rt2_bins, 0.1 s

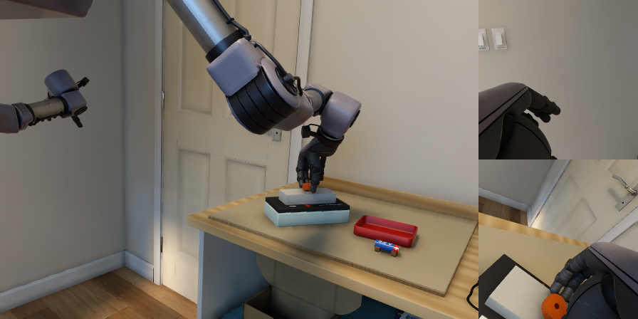R 477 -449 903, -2 -1 -100, 80 61 -2, 35, tips 15 22 124, 23 72 126, 5 71 125, -13 72 122, -33 72 110. L 517 407 1005, 61 14 -78, -8 -97 -24, 96, tips 15 12 123, 26 -105 124, 5 -106 125, -16 -106 122, -40 -102 103. Base. Camera -479 -624 1151, 91 36 -20, 37 -93 5

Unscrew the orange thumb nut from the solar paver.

0 128 129 128 128 128 86 163 128 128 128 128 128 128 128 128 128 128 128 128 128 128 128 128 128 128 128 128 128 0 128 128 128 128 128 128 128 128 128 128 128 128 128 128 128 128 128 128
